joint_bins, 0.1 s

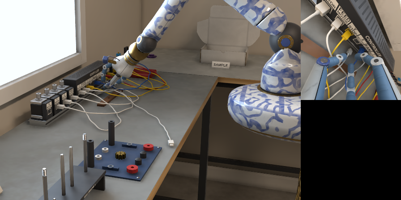R joints 6 47 3 99 42 -14 26, 712 -80 58, 68 -19 -71, 11 -93 35, 24, tips 0 -20 147, 17 10 147, -17 10 147. Torso joints 583. Base. Camera 111 1491 527, 25 -92 -31, -96 -27 2

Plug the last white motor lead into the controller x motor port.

132 131 131 125 123 128 128 49 128 128 128 128 128 128 128 128 128 128 128 128 128
